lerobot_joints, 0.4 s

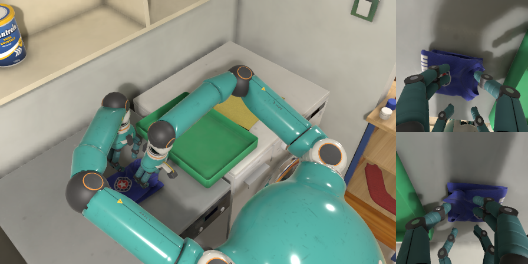R joints 140 34 -82 98 95 -85 0, 476 84 77, 28 4 -96, -7 100 2, 41, tips 0 -29 146, 12 28 147, -12 28 147. L joints 142 51 -100 79 -64 86 -33, 578 97 77, -1 2 -100, 7 -100 -2, 44, tips 0 31 146, 12 -30 147, -12 -30 147. Torso joints 336. Base. Camera -124 480 1003, 49 -49 -72, -72 -70 -1
{"right_j1.pos": 140.2, "right_j2.pos": 34.4, "right_j3.pos": -81.7, "right_j4.pos": 97.9, "right_j5.pos": 94.8, "right_j6.pos": -84.8, "right_j7.pos": 0.2, "right_grip.pos": 32, "right_thumb_x.pos": 0.0, "right_thumb_y.pos": -29.5, "right_thumb_z.pos": 146.0, "right_index_x.pos": 11.5, "right_index_y.pos": 28.3, "right_index_z.pos": 147.0, "right_middle_x.pos": -11.5, "right_middle_y.pos": 28.1, "right_middle_z.pos": 146.7, "left_j1.pos": 142.0, "left_j2.pos": 50.9, "left_j3.pos": -99.5, "left_j4.pos": 78.8, "left_j5.pos": -63.9, "left_j6.pos": 86.1, "left_j7.pos": -32.7, "left_grip.pos": 35, "left_thumb_x.pos": 0.0, "left_thumb_y.pos": 31.3, "left_thumb_z.pos": 145.6, "left_index_x.pos": 11.5, "left_index_y.pos": -30.4, "left_index_z.pos": 146.9, "left_middle_x.pos": -11.5, "left_middle_y.pos": -30.2, "left_middle_z.pos": 146.6, "t1.pos": 335.7, "forward.pos": 0.0, "left.pos": 0.0, "turn_left.pos": 0.0}

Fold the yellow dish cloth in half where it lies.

{"right_j1.pos": 140.4, "right_j2.pos": 40.3, "right_j3.pos": -81.5, "right_j4.pos": 103.1, "right_j5.pos": 96.4, "right_j6.pos": -84.8, "right_j7.pos": -7.3, "right_grip.pos": 32, "right_thumb_x.pos": 0.0, "right_thumb_y.pos": -29.6, "right_thumb_z.pos": 145.9, "right_index_x.pos": 11.5, "right_index_y.pos": 28.3, "right_index_z.pos": 146.9, "right_middle_x.pos": -11.5, "right_middle_y.pos": 28.3, "right_middle_z.pos": 146.7, "left_j1.pos": 143.6, "left_j2.pos": 51.0, "left_j3.pos": -99.8, "left_j4.pos": 79.8, "left_j5.pos": -62.7, "left_j6.pos": 86.1, "left_j7.pos": -24.6, "left_grip.pos": 33, "left_thumb_x.pos": 0.0, "left_thumb_y.pos": 30.6, "left_thumb_z.pos": 145.6, "left_index_x.pos": 11.5, "left_index_y.pos": -29.4, "left_index_z.pos": 146.9, "left_middle_x.pos": -11.5, "left_middle_y.pos": -29.2, "left_middle_z.pos": 146.6, "t1.pos": 336.1, "forward.pos": 0.0, "left.pos": 0.1, "turn_left.pos": 0.0}
